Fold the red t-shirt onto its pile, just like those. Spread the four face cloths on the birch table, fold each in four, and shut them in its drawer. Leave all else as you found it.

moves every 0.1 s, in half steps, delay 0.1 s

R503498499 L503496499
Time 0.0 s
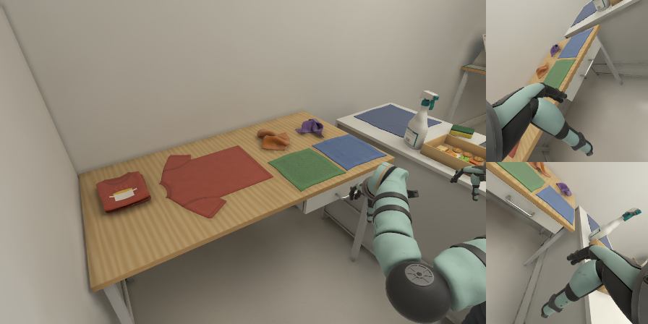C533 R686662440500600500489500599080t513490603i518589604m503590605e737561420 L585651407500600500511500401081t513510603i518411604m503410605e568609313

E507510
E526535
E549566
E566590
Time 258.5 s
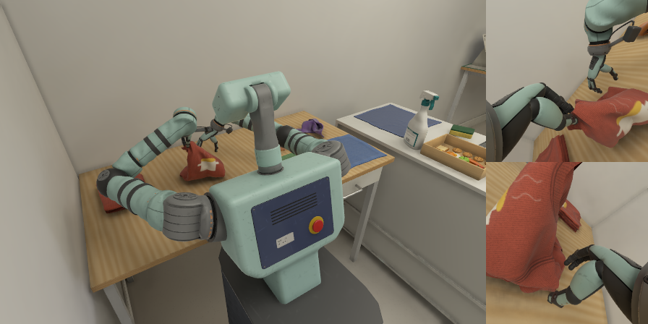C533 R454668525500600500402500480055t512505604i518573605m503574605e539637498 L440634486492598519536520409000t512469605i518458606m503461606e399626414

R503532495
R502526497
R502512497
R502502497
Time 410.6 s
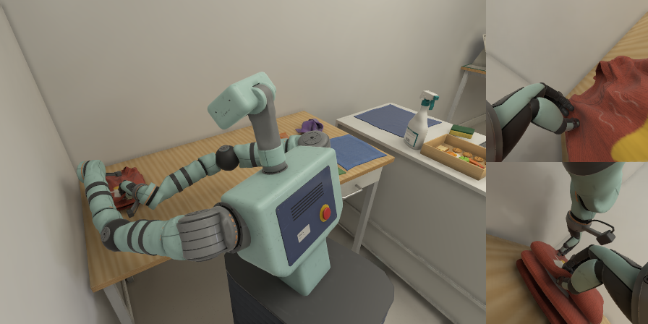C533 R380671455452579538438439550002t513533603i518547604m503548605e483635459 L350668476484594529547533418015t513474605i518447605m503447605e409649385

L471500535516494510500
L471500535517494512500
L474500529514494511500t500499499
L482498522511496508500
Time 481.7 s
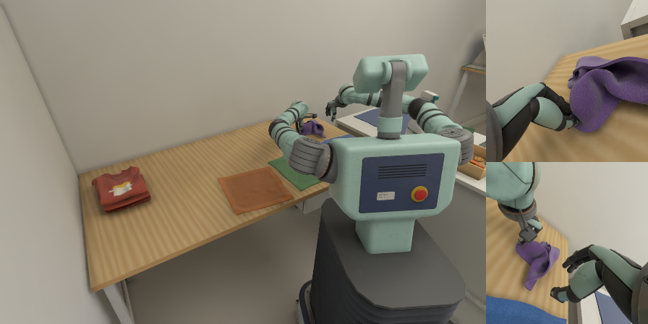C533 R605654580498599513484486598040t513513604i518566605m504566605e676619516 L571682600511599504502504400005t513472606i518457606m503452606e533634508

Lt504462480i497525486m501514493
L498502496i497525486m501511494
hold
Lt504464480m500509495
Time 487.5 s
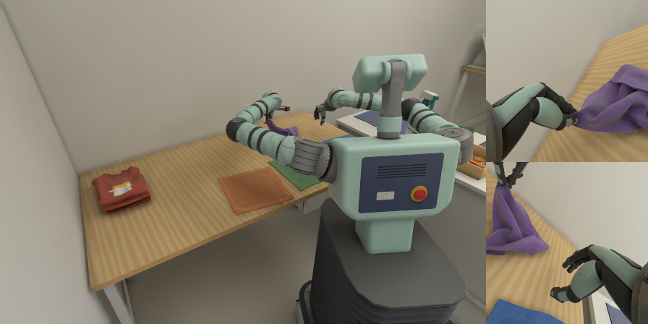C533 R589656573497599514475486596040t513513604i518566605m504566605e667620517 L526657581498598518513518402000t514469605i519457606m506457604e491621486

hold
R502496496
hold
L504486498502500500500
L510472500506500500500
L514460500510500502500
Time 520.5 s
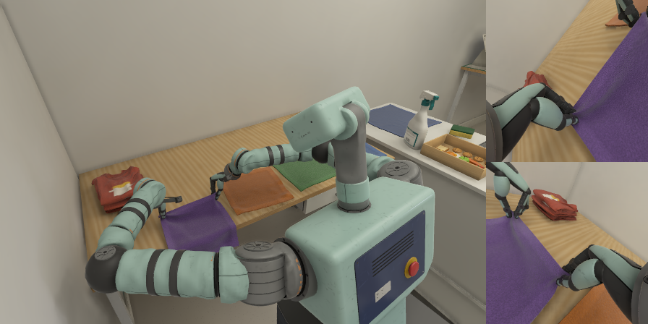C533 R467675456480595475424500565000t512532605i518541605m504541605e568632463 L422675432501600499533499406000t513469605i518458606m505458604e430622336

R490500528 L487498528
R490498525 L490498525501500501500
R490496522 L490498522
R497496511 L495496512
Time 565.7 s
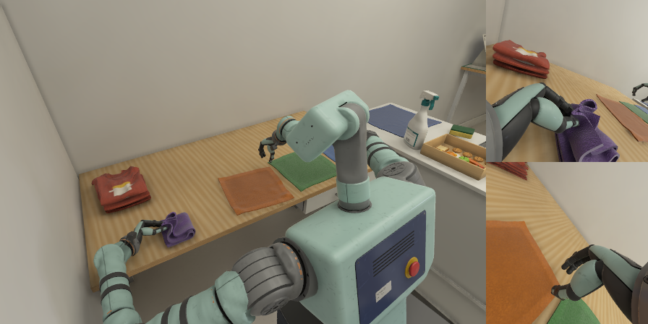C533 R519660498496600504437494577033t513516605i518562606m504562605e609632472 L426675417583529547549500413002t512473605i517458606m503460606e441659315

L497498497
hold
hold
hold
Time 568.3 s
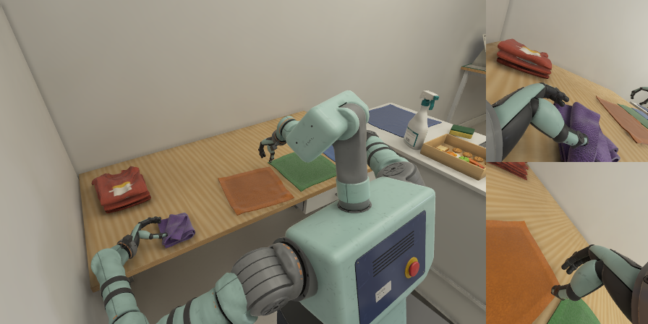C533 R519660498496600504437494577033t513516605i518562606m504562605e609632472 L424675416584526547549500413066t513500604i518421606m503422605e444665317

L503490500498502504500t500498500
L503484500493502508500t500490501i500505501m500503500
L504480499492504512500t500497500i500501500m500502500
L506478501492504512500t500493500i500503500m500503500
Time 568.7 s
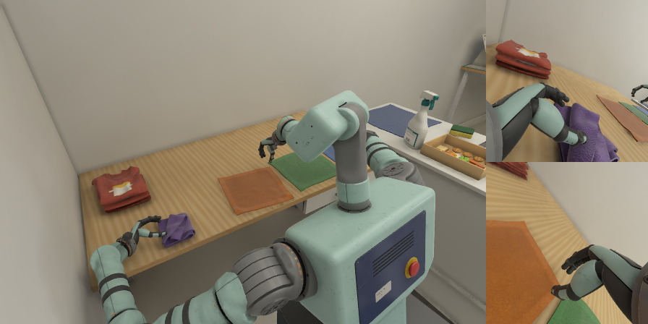C533 R519660498496600504437494577033t513516605i518562606m504562605e609632472 L424674416584531545548499412060t513496605i518423606m503423605e443663317

L506478501492504512500t501484499i500510500m500506500
L506476501490506513500t500503500i500501500m500501500
L506474501490508513500m500499500
L506474501490508513500i500495499
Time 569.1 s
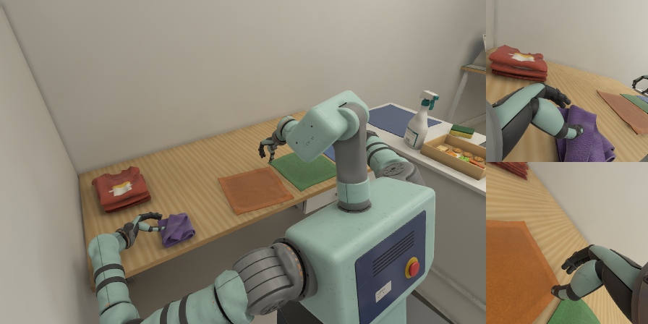C533 R519660498496600504437494577033t513516605i518562606m504562605e609632472 L425670417582542539544497410049t513489605i518428606m503427605e440657317

L506474501490508516500
L506476501490508516500
L506478501490508516500
L508480501490510516500
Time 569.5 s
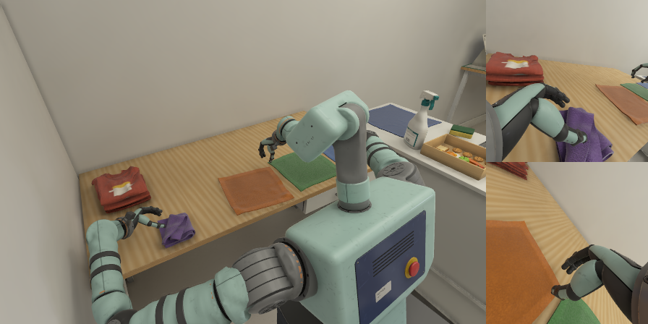C533 R519660498496600504437494577033t513516605i518562606m504562605e609632472 L426665417578555529539494408060t513497605i518425605m503424605e436649318

L507482502490512516500
L507486502490512516500
L510488502488512517500
L511490501488514517500
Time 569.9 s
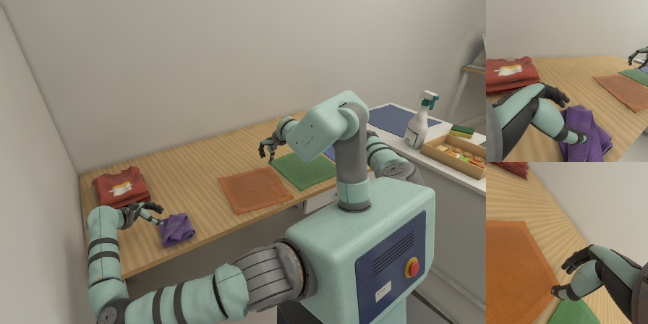C533 R519661498496600504437494577033t513516605i518562606m504562605e609632472 L426663417573565519532491406060t513497605i518425605m503424605e434645321

L513492503488518517500
L513492503489520519500
L514492504489522522500
L515490506489524522500
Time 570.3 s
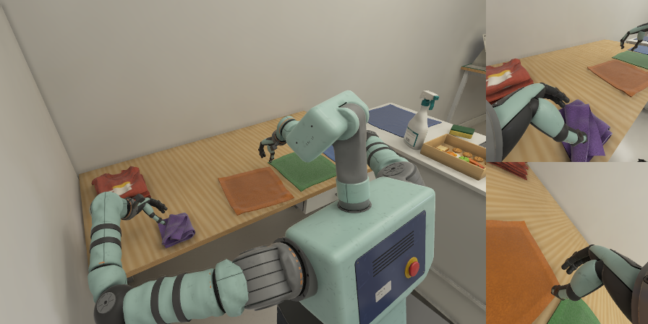C533 R519661498497600504437494577033t513516605i518562606m504562605e609632472 L428662417565576503520487403060t513497605i518425605m503424605e432640325

L517490505489526522500
L518492503489528522500
L518494503489528522500
L519494505492528522500
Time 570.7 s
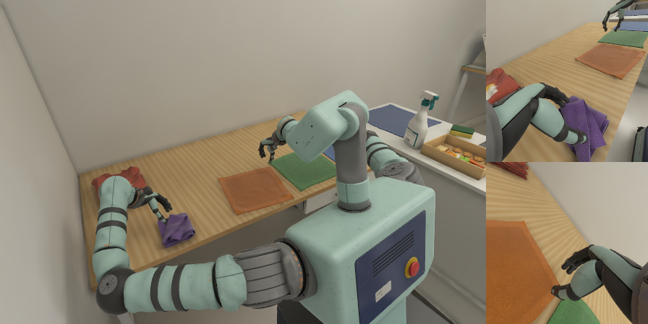C533 R519660498496600504437494577033t513516605i518562606m504562605e609632472 L431662418550585484503480402060t513497605i518425605m503424605e431636333

L521492504493530523500
L520492502493532523500
L520494502495532522500
L521494504496530521500
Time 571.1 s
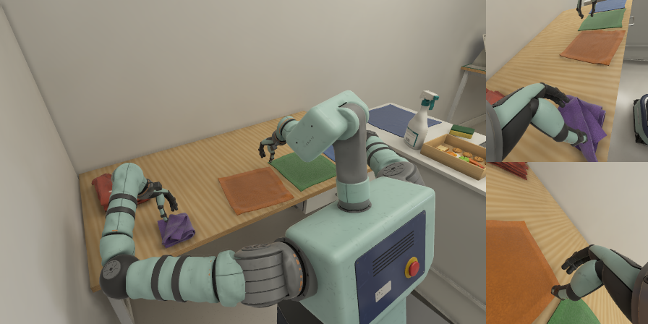C533 R519660498496600504437494577033t513516605i518562606m504562605e609632472 L434661418529591470484473405060t513497605i518425605m503424605e431633339

L521494504498528520500
L520496502497528518500
L518496501497528518500
L518496501498526517500
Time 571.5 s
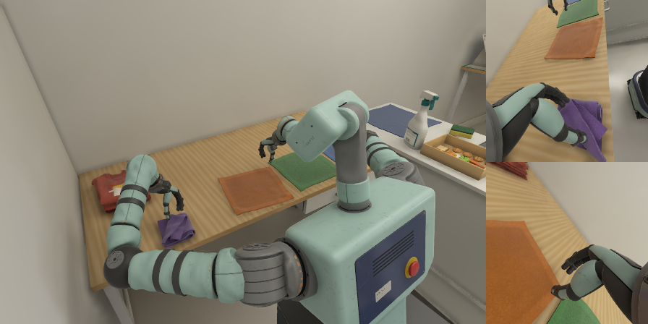C533 R519661498496600504437494577033t513516605i518562606m504562605e609632472 L438661419507593463467467411060t513497605i518425605m503424605e432632344

L518496501500524516500
L516496500501522514500
L513494500502520512500
L513496500500518510500
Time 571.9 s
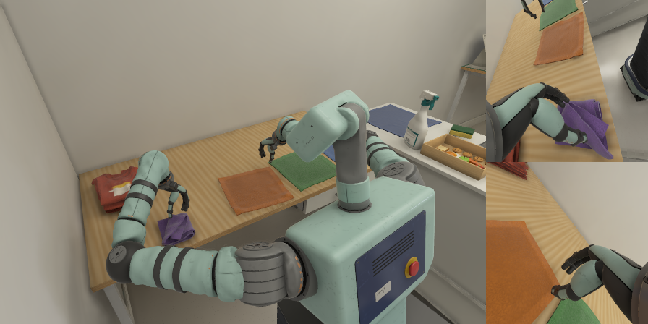C533 R519661498496600504437494577033t513516605i518562606m504562605e609632472 L440661419489593464456463418060t513497605i518425605m503424605e432631347

L513498500501514507500
L510496500501512507500
L509496498501510507500e504510512
L507496499501508504500
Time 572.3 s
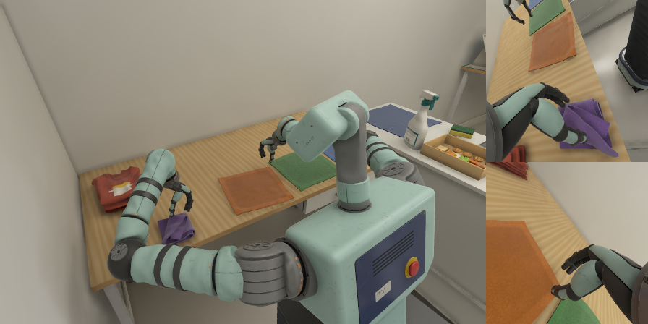C533 R519661498496600504437494577033t513516605i518562606m504562605e609632472 L442661420479592466450460423060t513497605i518425605m503424605e432631348

L506498501
L506500501500502500500
L504508499
L504518499
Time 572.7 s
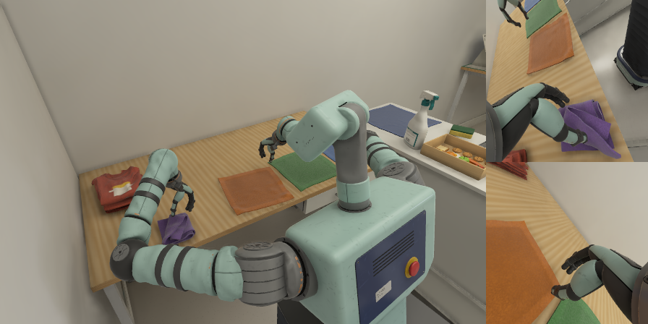C533 R519661498496600504437494577033t513516605i518562606m504562605e609632472 L443661420477592467448460425060t513497605i518425605m503424605e433632349

L503532500
L503540500
L502540499
L502536499
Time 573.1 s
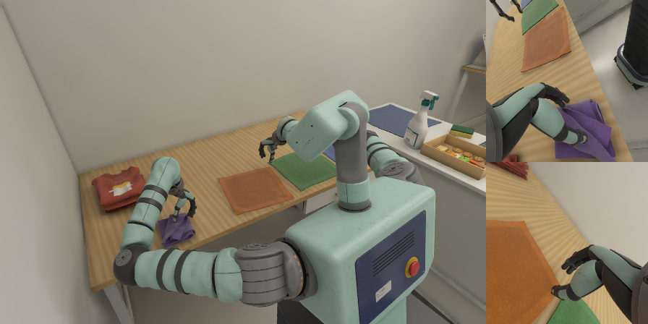C533 R519661498496600504437494577033t513516605i518562606m504562605e609632472 L443669421478592466448460425060t513497605i518425605m503424605e433637349

L502520499
hold
hold
L496500498501500502500
L489504496500500503500
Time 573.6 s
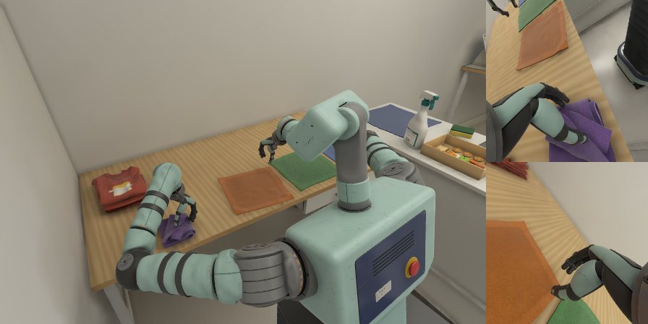C533 R519660498496600504437494577033t513516605i518562606m504562605e609632472 L443674421478592467448460425060t513497605i518425605m503424605e434640348

L485502497
L483500498
L484498500
L484496500501500502500
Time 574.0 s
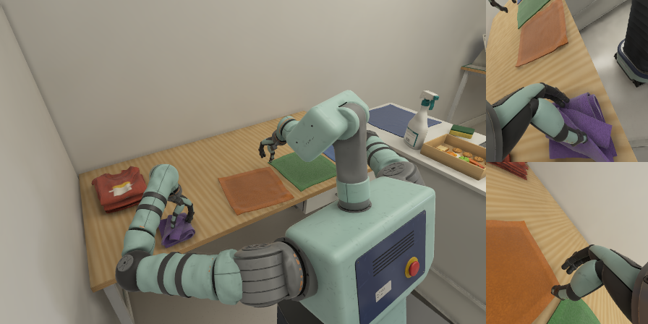C533 R519661498496600504437494577033t513516605i518562606m504562605e609632472 L440675420477591466448459425060t513497605i518425605m503424605e434641348

L485494497
L486492496
L487488497
L487484497
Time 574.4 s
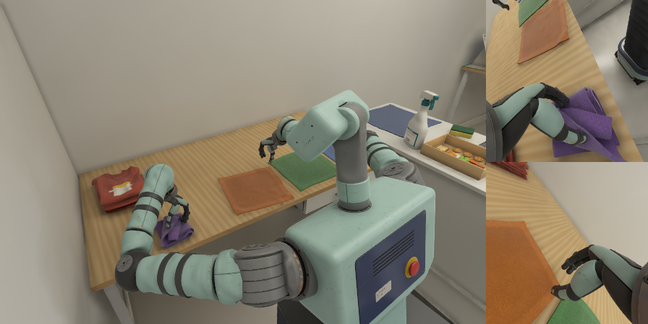C533 R519661498496600504437494577033t513516605i518562606m504562605e609632472 L436674420476591467448459425060t513497605i518425605m503424605e434640348

L489484496
L490484498
L489484499
L487484497
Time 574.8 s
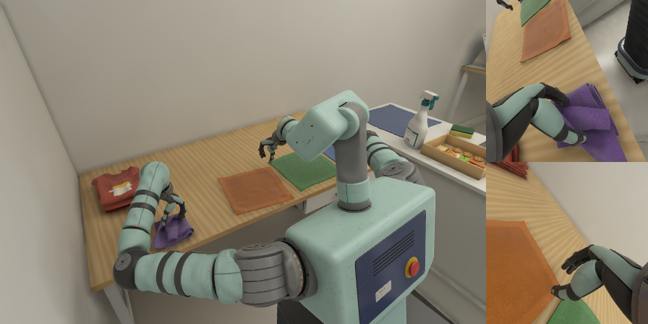C533 R519661498496600504437494577033t513516605i518562606m504562605e609632472 L434671420476591467448459425060t513497605i518425605m503424605e433638348

L487486497
L487486497
L490484498
L492484499
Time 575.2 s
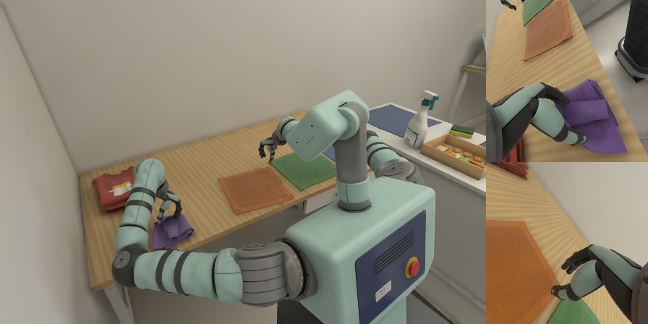C533 R519661498496600504437494577033t513516605i518562606m504562605e609632472 L430669420476591467448459425060t513497605i518425605m503424605e433636348

L494490499
hold
hold
hold
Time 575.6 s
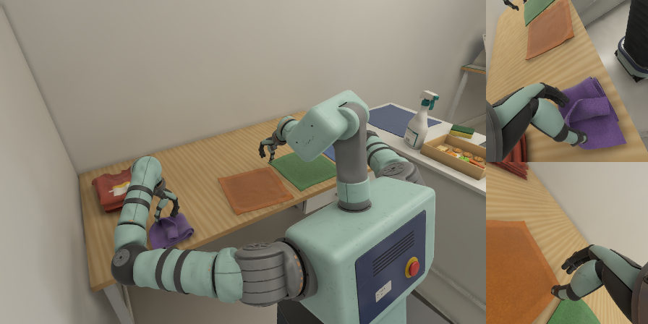C533 R519661498496600504437494577033t513516605i518562606m504562605e609632472 L429667420476591467448459425060t513497605i518425605m503424605e433635348

hold
hold
hold
hold
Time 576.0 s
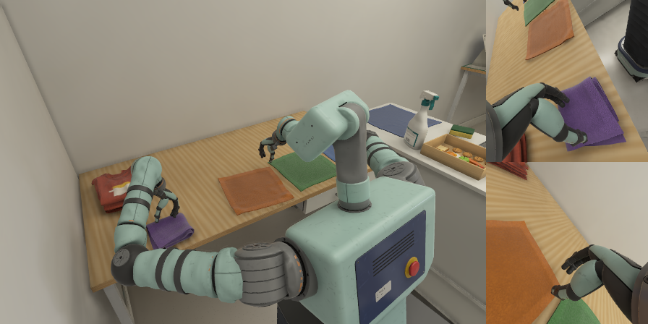C533 R519661498496600504437494577033t513516605i518562606m504562605e609632472 L429667420476591467448459425060t513497605i518425605m503424605e433635348

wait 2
L499496496503494497500t500495500i500506500m500506500
L495496494505488496500t500490500m500510500
L495496494507484497500i500506500m500505500
L494496492507482497500t500496500i500505500m500505500
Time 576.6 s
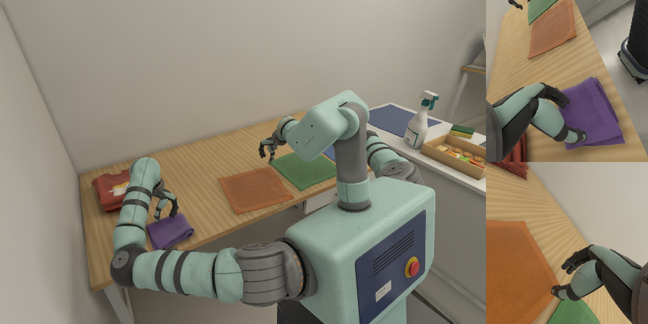C533 R519661498496600504437494577033t513516605i518562606m504562605e609632472 L428667419479592467451461422052t513493605i518429605m503429605e433636347

L491496492509480495500t500501500i500501500m500501500e500514487
L492496493509480495500t500493499i500506500m500504499
L492498493509480495500t500499500i500502500m500502500
L492496493510478497500t500492499i500506500m500503500
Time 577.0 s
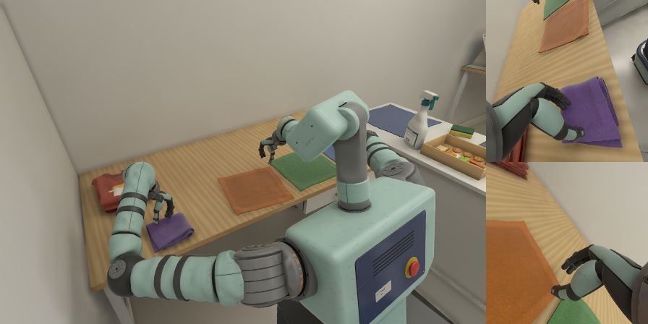C533 R519661498496600504437494577033t513516605i518562606m504562605e609632472 L427667418487595471462468413043t513489605i518433605m503433605e432637342

L492496491510476497500t500501500i500499500m500500501
L492496491512476496500i500499500
L491498492512476498500m500499500
L492498491512476498500
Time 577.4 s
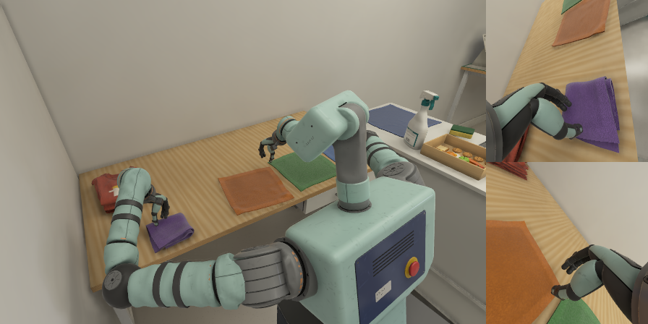C533 R519660498496600504437494577033t513516605i518562606m504562605e609632472 L424667417495597478480478405038t513486604i518435605m503435606e432639335

L494498492512476498500
L494498492512476498500
L494498492510476500500
L494496492510478500500
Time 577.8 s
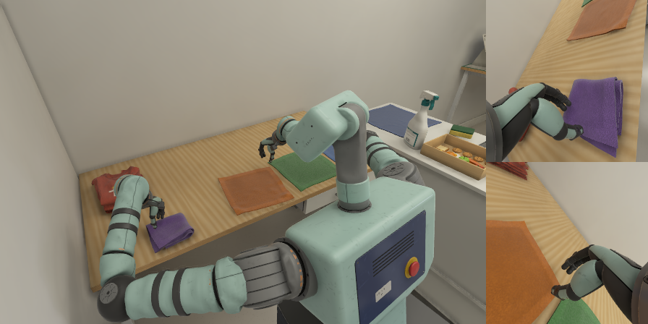C533 R519660498496600504437494577033t513516605i518562606m504562605e609632472 L423668416499599485496485401040t513486604i518434605m503434605e432640330

L494498492508478501500
L495498494508478501500
L495498494508480501500
L495500494508480501500
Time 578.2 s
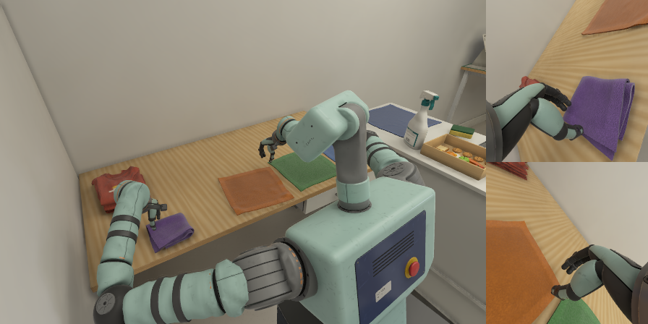C533 R519660498496600504437494577033t513516605i518562606m504562605e609632472 L421668415501600492513492401040t513487604i518434605m503434605e432640324

L498506494507482502500
L498516494507484502500
L499526496507486502500e508528494
L499536496504486502500
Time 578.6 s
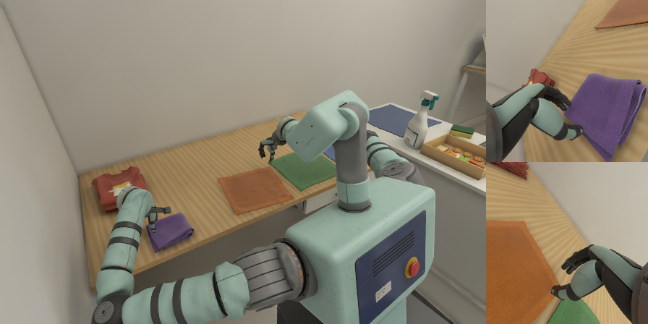C533 R519660498496600504437494577033t513516605i518562606m504562605e609632472 L420670414501600498527498404040t513487604i518434605m503434605e433641320

L497536497504488502500
L500530497504490502500
L502516499
hold
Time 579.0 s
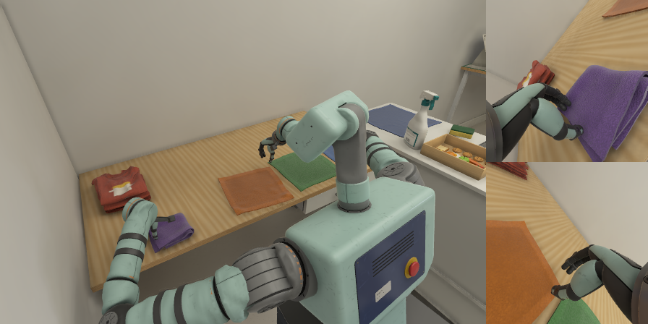C533 R519660498496600504437494577033t513516605i518562606m504562605e609632472 L419678414499600502536502407040t513487604i518434605m503434605e435647318

L502498499
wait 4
L502498499
L502500499
L502502499
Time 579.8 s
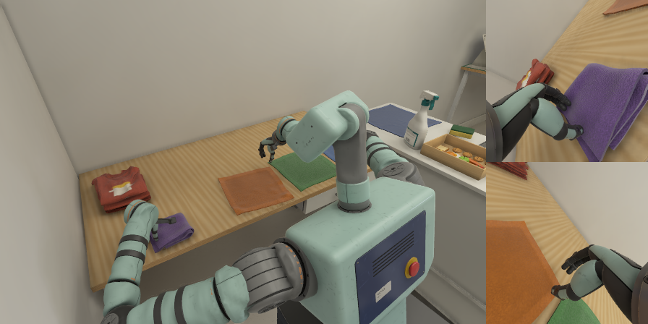C533 R519660498496600504437494577033t513516605i518562606m504562605e609632472 L419679414499600502536502407040t513487604i518434605m503434605e435647318

hold
hold
L502500499
hold
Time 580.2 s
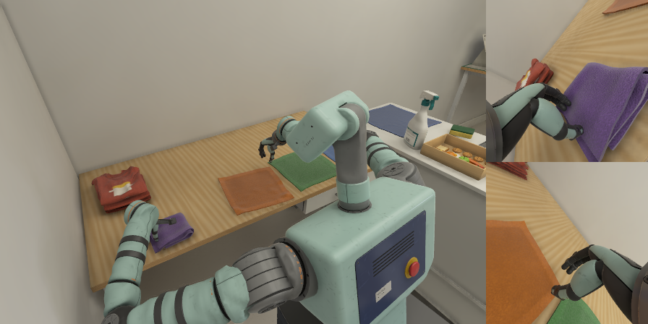C533 R519660498496600504437494577033t513516605i518562606m504562605e609632472 L419680414499600502536502407040t513487604i518434605m503434605e435648318

L502500499
Li500500501
L502500499t500501500
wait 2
L500496497500494500500
L500492497500486500500i501500499
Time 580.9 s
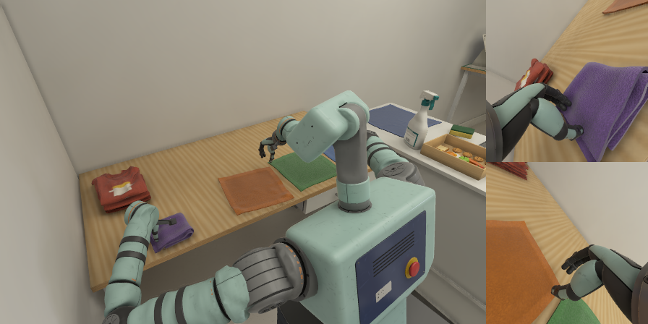C533 R519660498496600504437494577033t513516605i518562606m504562605e609632472 L419680414499600502536502407040t513487604i518434606m503434605e435648318

L500490497500482500500
L499490498498480501500i500500499
L499494498498478501500
L500498497500478500500
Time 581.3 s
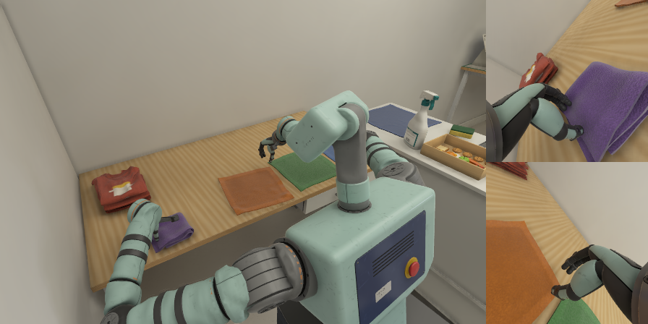C533 R519661498496600504437494577033t513516605i518562606m504562605e609632472 L419679414499600501548502412040t513487604i518435605m503434605e435647319

L500502497500482500500
L502502499500486500500
L502500499500492500500
hold
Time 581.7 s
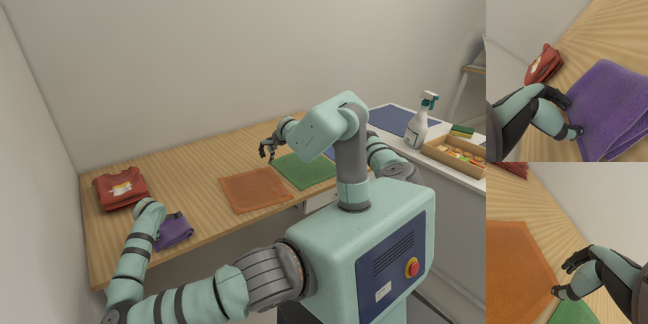C533 R519660498496600504437494577033t513516605i518562606m504562605e609632472 L418680413499600501560502420040t513487604i518435605m503434605e435647320

hold
Li500499501
hold
L503498497
Lt500499500
L502498499
Li499500500
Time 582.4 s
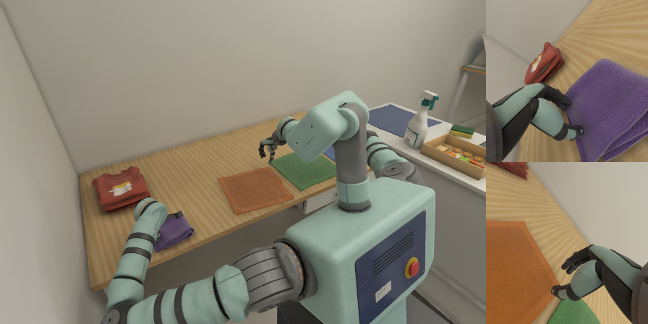C533 R519660498496600504437494577033t513516605i518562606m504562605e609632472 L418680413499600501561501421040t513487604i518434606m503434605e435648320

hold
L502498499
L502500499i500500499
L502502499
L502502499t500500501
hold
